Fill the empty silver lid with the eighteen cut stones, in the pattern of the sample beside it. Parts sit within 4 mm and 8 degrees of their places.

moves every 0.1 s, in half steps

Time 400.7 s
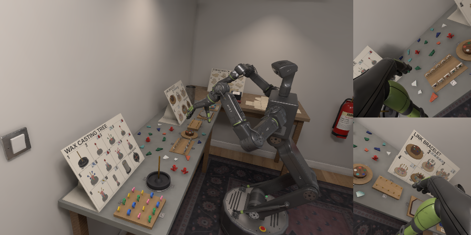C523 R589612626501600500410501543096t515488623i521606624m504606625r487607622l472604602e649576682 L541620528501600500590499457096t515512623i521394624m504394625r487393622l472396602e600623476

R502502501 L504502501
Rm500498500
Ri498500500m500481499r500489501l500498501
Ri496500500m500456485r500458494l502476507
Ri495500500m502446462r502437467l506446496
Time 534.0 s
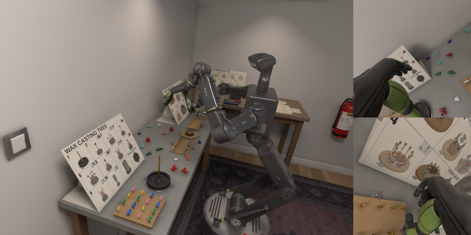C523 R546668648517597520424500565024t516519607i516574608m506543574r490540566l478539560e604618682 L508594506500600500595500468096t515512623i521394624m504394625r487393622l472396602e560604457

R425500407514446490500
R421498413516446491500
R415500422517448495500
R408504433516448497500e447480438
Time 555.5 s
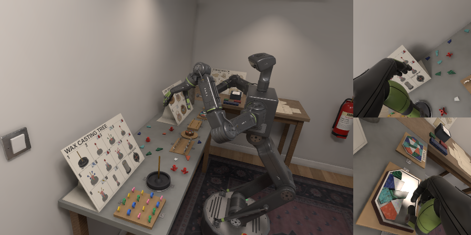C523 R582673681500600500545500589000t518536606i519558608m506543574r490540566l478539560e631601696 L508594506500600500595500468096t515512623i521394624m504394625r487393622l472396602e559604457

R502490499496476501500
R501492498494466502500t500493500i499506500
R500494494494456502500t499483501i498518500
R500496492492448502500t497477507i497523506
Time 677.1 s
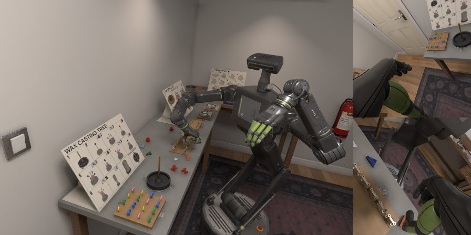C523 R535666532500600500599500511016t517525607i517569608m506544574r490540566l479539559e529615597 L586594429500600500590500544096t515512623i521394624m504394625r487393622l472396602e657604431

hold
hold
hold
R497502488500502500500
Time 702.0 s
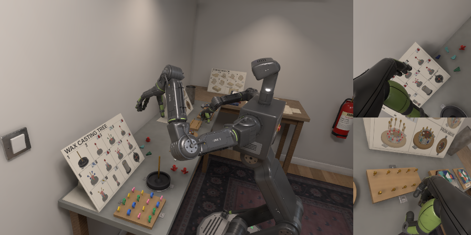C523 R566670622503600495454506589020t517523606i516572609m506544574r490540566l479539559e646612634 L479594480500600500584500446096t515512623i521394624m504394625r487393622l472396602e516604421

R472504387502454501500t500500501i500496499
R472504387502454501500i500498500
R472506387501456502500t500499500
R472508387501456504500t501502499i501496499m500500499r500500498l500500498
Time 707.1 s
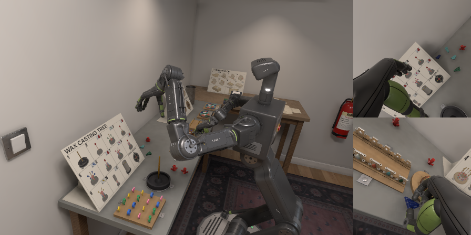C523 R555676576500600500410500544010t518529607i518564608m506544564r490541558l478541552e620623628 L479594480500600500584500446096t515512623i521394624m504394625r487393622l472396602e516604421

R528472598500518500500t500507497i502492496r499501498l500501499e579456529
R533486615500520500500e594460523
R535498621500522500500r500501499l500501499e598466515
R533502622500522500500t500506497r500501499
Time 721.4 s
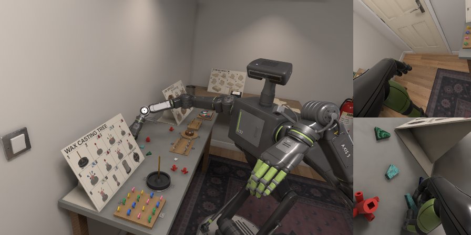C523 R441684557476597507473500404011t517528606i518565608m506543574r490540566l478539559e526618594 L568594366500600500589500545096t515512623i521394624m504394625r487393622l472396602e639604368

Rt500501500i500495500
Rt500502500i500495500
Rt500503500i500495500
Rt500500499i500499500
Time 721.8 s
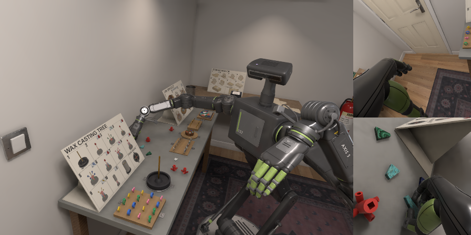C523 R441684557476597507473500404007t517530607i518560608m506543574r490540566l478539559e526618594 L568594366500600500589500545096t515512623i521394624m504394625r487393622l472396602e639604368

Rt501502498i501498498m500500498r500500499l501500499
Rt501503498i501497497m500500497r500500497l501500497
Rt501504499i501496498m500500497
Rm500500497r500500497l500500497
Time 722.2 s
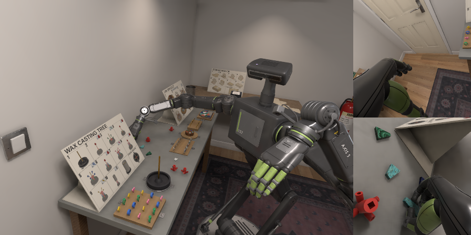C523 R441684557476597507473500404005t518531606i519559607m507543572r490540563l479540557e526618594 L568594366500600500589500545096t515512623i521394624m504394625r487393622l472396602e639604368

Rt500502499m500500497r500500497
Rm500500497l500500498
Rm500500497r500500497l500501498
R500498500t500503499i501495498m500500497
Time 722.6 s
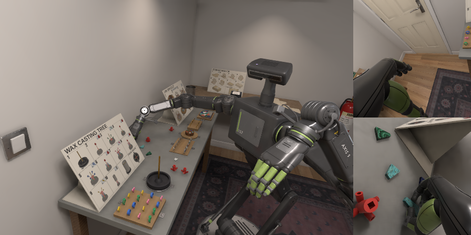C523 R441684557476597507473500404004t518532606i519560608m507543568r490540560l479540554e526618594 L568594366500600500589500545096t515512623i521394624m504394625r487393622l472396602e639604368

R502482499t500506497i501492496r500501498l500501498
R502460501t500508496i501490495m500501498r500501498
R502432501498500501500m500501498l500501498
R502406501i502491496m500501498r499501498
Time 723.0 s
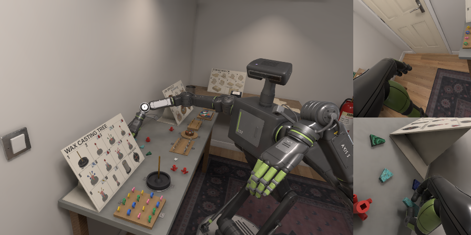C523 R441676557476597506473500404005t518532607i518559608m507544565r490541558l478541552e527615596 L568594366500600500589500545096t515512623i521394624m504394625r487393622l472396602e639604368

R504388501t500507496m500501498
R507380502i502492497r500501499
R509376502t500506497i501493497r500502499e500458506
R513380502t499505497i500494497
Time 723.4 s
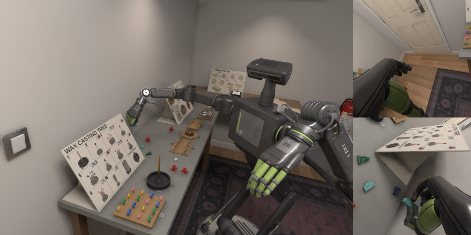C523 R442649558476597506473499404005t518532607i519559609m507545563r490542556l478542551e529607599 L568594366500600500589500545096t515512623i521394624m504394625r487393622l472396602e639604368

R533408505t500503497i500495497r500501500
R551442510t500502498i500496498m500499501r500499501l501500501
R551472512i501497498m500499503r500499502l501499502
R545492510t500501498m500499504r500499503l501499503
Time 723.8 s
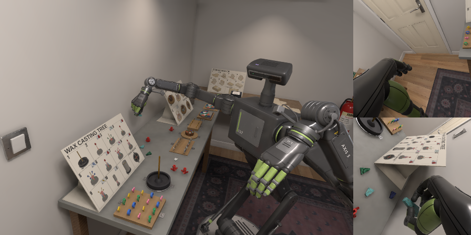C523 R450635559476597507473500404004t518532607i518559609m507544564r490542557l479541552e534603605 L569594366500600500589500545096t515512623i521394624m504394625r487393622l472396602e639604368

R526502505t499501499m500499504r500499503
Rl500499502
Rt500504498i501494497
Rm500501498r500501498l500501499
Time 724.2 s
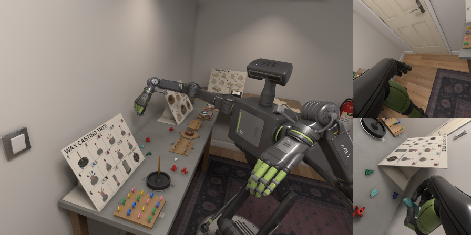C523 R453635560476597506473500404004t517532607i519559608m507543568r490541560l479540555e537603607 L568594366500600500589500545096t515512623i521394624m504394625r487393622l472396602e639604368

Rm500500497l500501498
Rm500500497r500501497 B500500495
Rm500501498l500500498 B500500486
Ri500495498m500501499 B500500477
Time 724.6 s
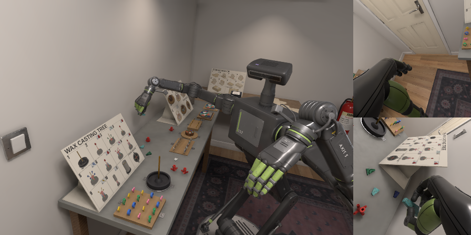C523 R455635563476597507471500404004t518532607i519559608m507544565r490543557l478541552e539603608 L566594367500600500590500543096t515512623i521394624m504394625r487393622l472396602e637604368

Rt500503498 B500500468
Rl501500500 B500500459
Rm500500501r500500501l501500501 B500500450
Rt500502498i501496498 B499500444
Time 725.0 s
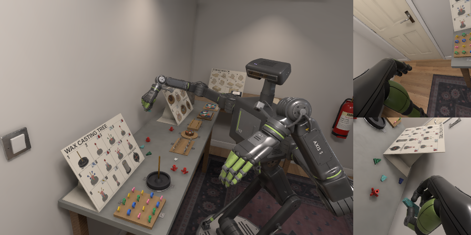C523 R463635583477597510460500408005t518532607i518559608m507545564r490543557l479541552e552603618 L550594375500600500595500532096t515512623i521394624m504394625r487393622l472396602e620604367

Rm500499502r500499502l500500502 B499499437
B500499432
Rm500500502r500499502 B500500427
Ri500497498m500500502l500499501 B499500424
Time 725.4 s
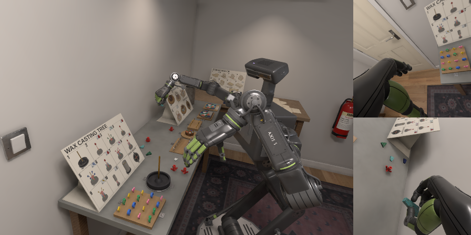C523 R484635614480597514442500419004t518532607i518559608m507544567r490541559l478541554e578603630 L526594393500600500599500512096t515512623i521394624m504394625r487393622l472396602e593604370

B500500421
B500500421
Ri501495498 B500500421
Rt499503498i501494498m500500499 B499500422
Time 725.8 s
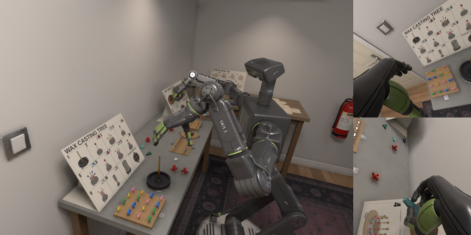C523 R515634643484597519424500435004t518532607i518560608m507544568r490541560l478540554e611603636 L502594419500600500599500487096t515512623i521394624m504394625r487393622l472396602e562604381

Rm500500498r499501498l501501499 B499499425
Rl501501498 B499499428
Rt500502498i501495497 B500499433
Rt500501499i501496498l501500500 B500500439
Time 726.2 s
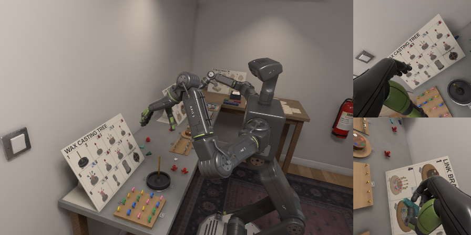C523 R551635664488597522411499454004t517533607i518560609m507544566r490542558l479541553e641603635 L488593448500600500594500466096t515512623i521394624m504394625r487393622l472396602e537604397

Rm500500501r500500501l500500501 B500500445
Ri501497498m500500502r500499502l500499502 B500500453
Rt500500499m500500503r500499503l500499502 B500500461
Rm500500503l501499502 B499499469
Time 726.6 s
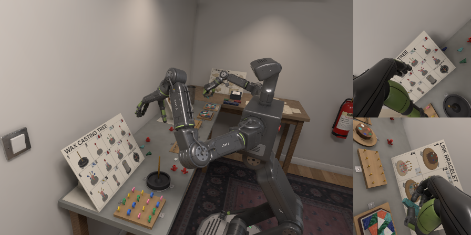C523 R575634671491597524405500467004t517532607i519559608m507544568r490541560l478540555e660603631 L481594467500600500588500452096t515512623i521394624m504394625r487393622l472396602e522604411

Rt500501499r500500502 B500499478
Rt500504498i500495498m499500500r501500500 B500499489
Rt501506497i501493497m500500497r500501498l500501498
hold
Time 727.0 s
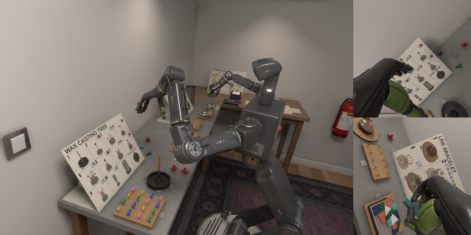C523 R583634674492597524404499471004t517532607i518559608m506544569r490541561l479540555e666604629 L480594474500600500586500448096t515512623i521394624m504394625r487393622l472396602e519604416

Rt500504497i501494497m500500497r500500497l500501498
Rt500503498i501495498m500500497r500501497l500501498
Ri500496498m500501498
Rt499502498m500501500r499500500
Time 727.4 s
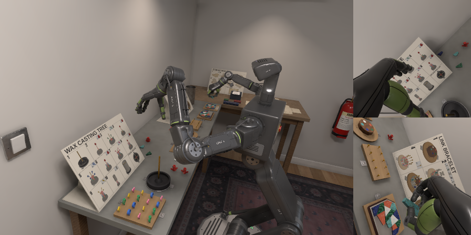C523 R583634674492597524404500471004t518532607i519559609m506544565r490542557l478541552e666604629 L480594473500600500586500449096t515512623i521394624m504394625r487393622l472396602e519604416

Rt500501499i500497498m500500502r500499502l501499501
Rm500499503r500499503l501499502
Rm500499503l501499503
Rr500500502
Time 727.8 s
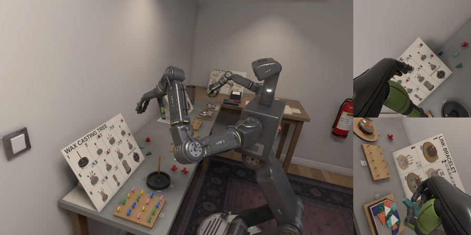C523 R583634674492597524404500471004t518532607i518559608m506543568r490541560l479540554e666604629 L480594474500600500586500449096t515512623i521394624m504394625r487393622l472396602e519604416

R503504510500502500500l500500501
R509504524500506500500t499502498
R517510539500510500500i500496498r500500499l500500499
R522522548500514500500i501496498m500501499
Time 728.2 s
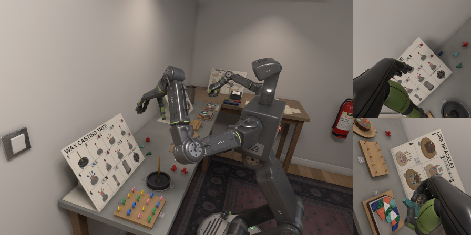C523 R585635678494597524403500476004t517532607i518560608m506543568r490541561l479540555e666604629 L480594473500600500586500449096t515512623i521394624m504394625r487393622l472396602e519604416

R520546546500520500500
R511582530500524500500i501495498r500500499
R504608515500526500500m500500499l500501499
R500614508500528500500
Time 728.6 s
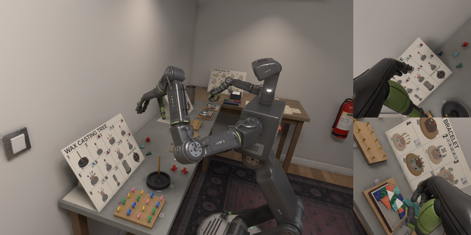C523 R588650685498597525400500493004t517532607i518559609m506544567r490541560l478540554e668606629 L480594474500600500586500449096t515512623i521394624m504394625r487393622l472396602e519604416

R498606507500526500500
R497594505500522500500i501496498
R499576502500516500500
R499556502500510500500t500501499m500500501l501500501
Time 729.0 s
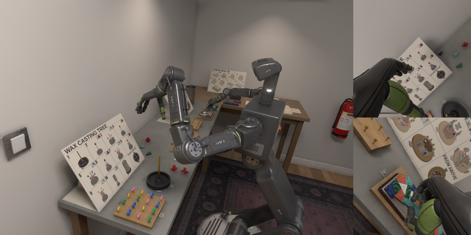C523 R588670685502597525400500510004t517532606i519559609m506544567r490541560l478541554e668609628 L480594474500600500586500449096t515512623i521394624m504394625r487393622l472396602e519604416

R499536502500506500500i500496498
Rr500500501
Rm500500501l500499501
hold
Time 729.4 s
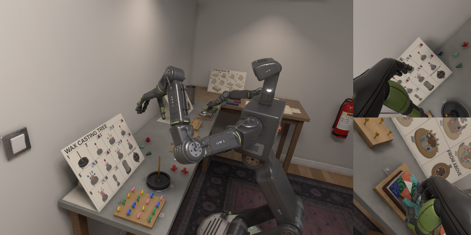C523 R588674685503597525401500512004t517532607i518559609m506544568r490541561l479540555e667610629 L480594473500600500586500449096t515512623i521394624m504394625r487393622l472396602e519604416

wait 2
R499506504
R500508506
R498508507
hold
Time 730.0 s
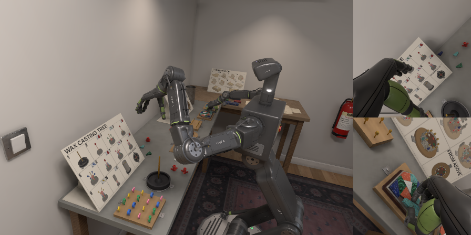C523 R588675686503597525401500512004t517532607i518559609m506544568r490541561l479540555e667610629 L480594473500600500586500449096t515512623i521394624m504394625r487393622l472396602e519604416

hold
R501504504
hold
R501506502500502500500
R498510501500506500500
R498514499498508501500
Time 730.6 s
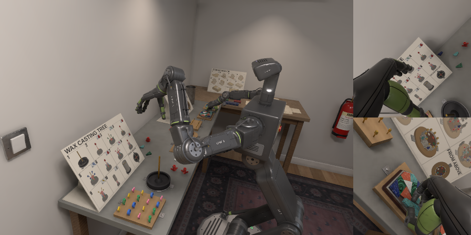C523 R588675685504597525401500515004t517532607i518559609m506544568r490541561l479540555e667610629 L480594474500600500586500449096t515512623i521394624m504394625r487393622l472396602e519604416

R495514497498506501500
R498512499
R499512502500502500500
R501512504
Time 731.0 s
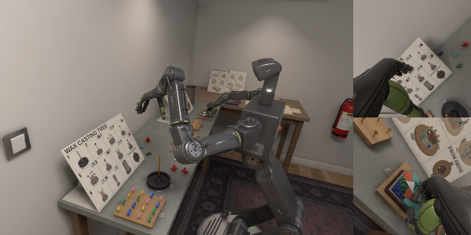C523 R588677685504597524402500518004t517532607i518559609m506544568r490541561l479540555e667611629 L480594473500600500586500449096t515512623i521394624m504394625r487393622l472396602e519604416

R499510504
R495506504
R492506502
R492504502
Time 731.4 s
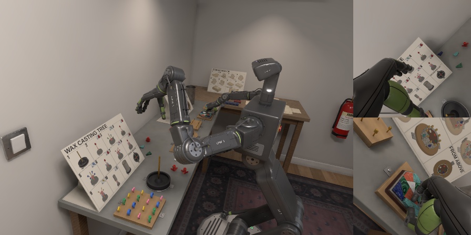C523 R587678685504597524402500518004t517532607i518559609m506544568r490541561l479540555e666611629 L480594474500600500586500449096t515512623i521394624m504394625r487393622l472396602e519604416

R494504502
hold
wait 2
R499504502
Ri501497499
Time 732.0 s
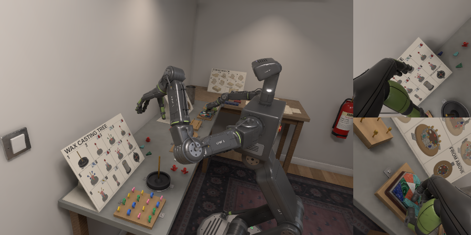C523 R586678684504597524402500518004t517532607i518559609m506544568r490541561l479540555e666611629 L480594474500600500586500449096t515512623i521394624m504394625r487393622l472396602e519604416

Rt500501500i500499500
Rt500499500i500501500
Rt500496501i499503500
Rt500496500i499504500
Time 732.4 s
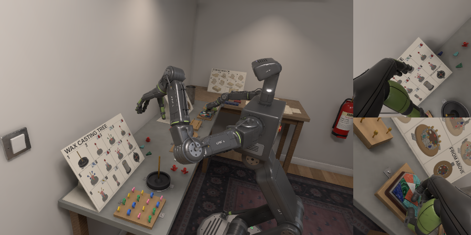C523 R586678684504597524402500518006t517531607i518560609m506544568r490541561l479540555e666611629 L480594473500600500586500449096t515512623i521394624m504394625r487393622l472396602e519604416

Rt500499499i499504499m500500502r500500502l500500502
Rt500501499i500502499m500499504l500499502
Rm500500505r500500502l501499503
Rm500500503r500500502l500500502
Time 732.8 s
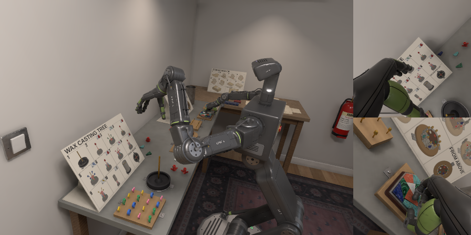C523 R586678684504597524402500518009t517530606i518564608m506543572r490541563l479539557e666611629 L480594473500600500586500449096t515512623i521394624m504394625r487393622l472396602e519604416

Rm500500502r500500502l500500502
Rr500500502
hold
Rr500499501
R498502501t500498500i500502500
R496488495
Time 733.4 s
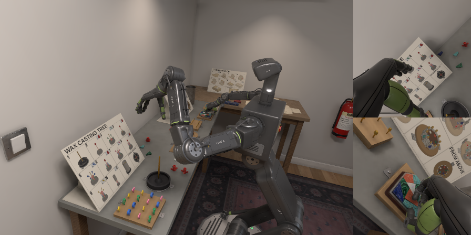C523 R586678684504597524402500518009t517529606i518565608m506543574r490540566l478539559e666611629 L480594474500600500586500449096t515512623i521394624m504394625r487393622l472396602e519604416

R491474484498502501500t500498500
R480474458
R467480430496504501500
R457490408494506500500
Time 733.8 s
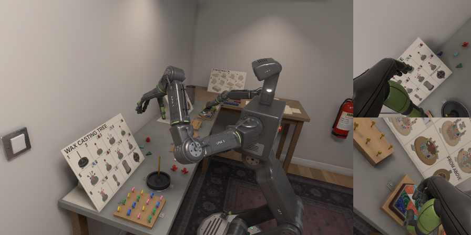C523 R582672674504597523402499520012t517527606i518566608m506543574r490540566l478539559e669609628 L480594473500600500586500449096t515512623i521394624m504394625r487393622l472396602e519604416

R452498397494506500500
R448502392496506501500e489496505
R449504390494508502500e479496508
R450504392494508502500
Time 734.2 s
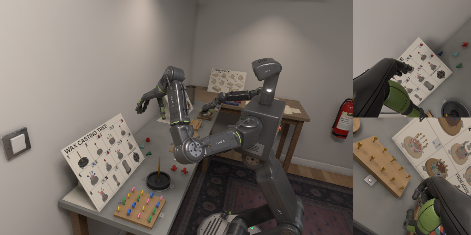C523 R571670650504598519403500525012t517527606i518566608m506543574r490540566l478539559e666609629 L480594473500600500586500449096t515512623i521394624m504394625r487393622l472396602e519604416

R450506392494506502500
R450506392494506502500
R450504392494508500500
R450504392494508500500
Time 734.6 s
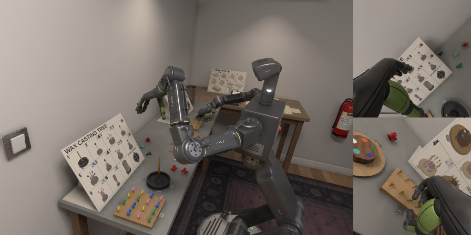C523 R560671625504599516405500530012t517527606i518566608m506543574r490540566l478539559e655613632 L480594473500600500586500449096t515512623i521394624m504394625r487393622l472396602e519604416

R450506392494506502500e410522505
R450504392494506502500e400520500
R450504392496506501500e390520492
R450504392496506501500e382522482
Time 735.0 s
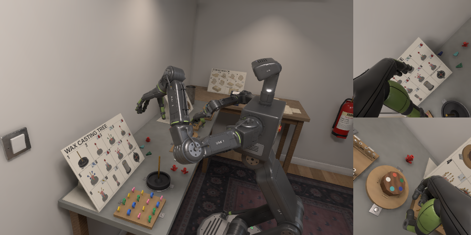C523 R549671600504599512406499534012t517527606i518566608m506543574r490540566l478539559e634618631 L480594474500600500586500449096t515512623i521394624m504394625r487393622l472396602e519604416

R449504390494506502500e379524470
R450504392494506502500e378522458
R452504391496506501500e379522448
R450502392496506501500e381520434
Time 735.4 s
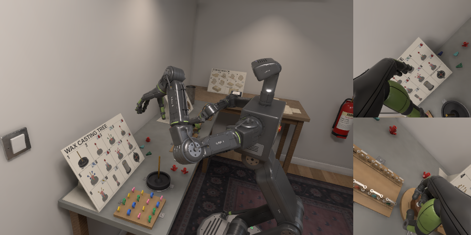C523 R538671575503600509408499539012t517527606i518566608m506543574r490540566l478539559e608624623 L480594473500600500586500449096t515512623i521394624m504394625r487393622l472396602e519604416

R450504392494506502500e389516424
R452504391494508502500e396514415
R452504391496506501500e405512409
R452502391497506503500e413508402
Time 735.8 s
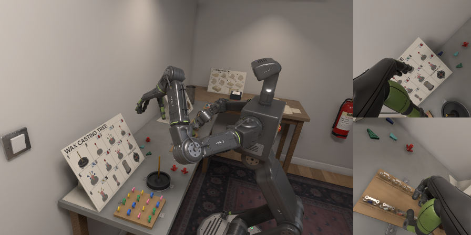C523 R528671550503600506410500544012t517527606i518566608m506543574r490540566l478539559e586628605 L480594473500600500586500449096t515512623i521394624m504394625r487393622l472396602e519604416

R452504391495506504500e423502397
R452508391494506502500e430490393
R453514395496506501500e438478395
R457526410497506503500e455488403
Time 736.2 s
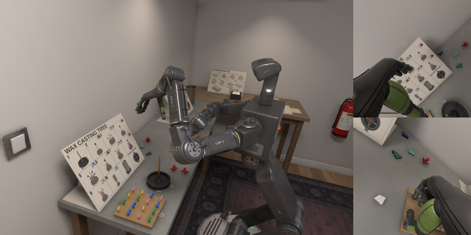C523 R517672526502600503412500548012t517527606i518566608m506543574r490540566l478539559e572627583 L480594473500600500586500449096t515512623i521394624m504394625r487393622l472396602e518604416

R467540430495504504500
R480546460497504503500
R492542488e502526470
R498526501
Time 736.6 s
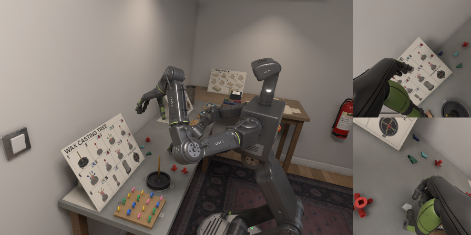C523 R512680515500600501414500551012t517527606i518566608m506543574r490540566l478539559e569632572 L480594473500600500586500449096t515512623i521394624m504394625r487393622l472396602e518604416

hold
R501504502
R501504502498500501500
hold
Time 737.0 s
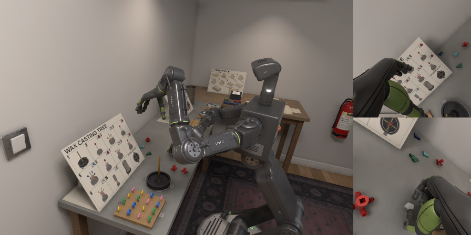C523 R512681515500600501414500551012t517527606i518566608m506543574r490540566l478539559e570633571 L480594473500600500586500449096t515512623i521394624m504394625r487393622l472396602e518604416

R499506502
R500512500
R500514500500502500500
R501514502
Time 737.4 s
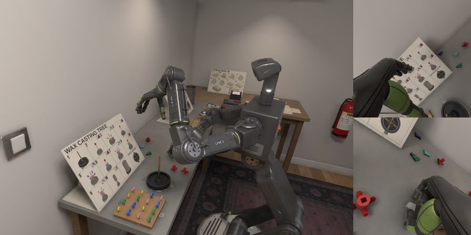C523 R512683514500600500414500552012t517527606i518566608m506543574r490540566l478539559e570634571 L480594473500600500586500449096t515512623i521394624m504394625r487393622l472396602e518604416

R499514502
R499514502
R501512502
R501502502
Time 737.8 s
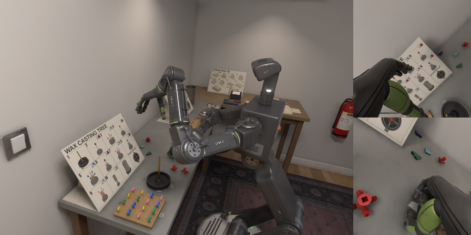C523 R512685514500600500415500552012t517527606i518566607m506543574r490540566l478539559e570635570 L480594473500600500586500449096t515512623i521394624m504394625r487393622l472396602e518604416

hold
hold
hold
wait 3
R499498502500498500500
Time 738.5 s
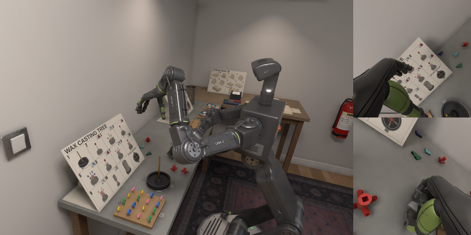C523 R512685514500600500414500552012t517527606i518566608m506543574r490540566l478539559e570635570 L480594473500600500586500449096t515512623i521394624m504394625r487393622l472396602e518604416

R499494502498496501500t500505500i500495500
hold
Ri500495500
Rt500502500i500495500
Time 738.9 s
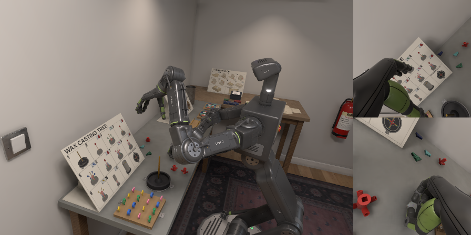C523 R512684514500600500414500550005t517532606i518561608m506543574r490540566l478539559e570634571 L480594473500600500586500449096t515512623i521394624m504394625r487393622l472396602e518604416

Ri501495500
Rt500502500i501495500
Rt500500499i500498499
Rt500501499i500498498m500500497r500500497l501501498
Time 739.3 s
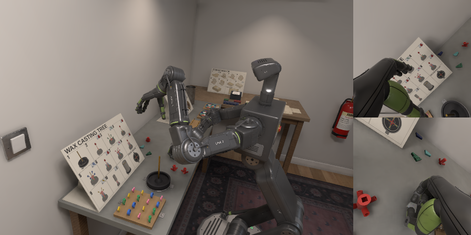C523 R512684514500600500414500550004t517532607i518558609m506543574r490540566l478539559e570634571 L480594473500600500586500449096t515512623i521394624m504394625r487393622l472396602e518604416

Rt501504498i501496498
Rm500500497r500500497l501500497
Rm500500497r500500497l500500498
hold
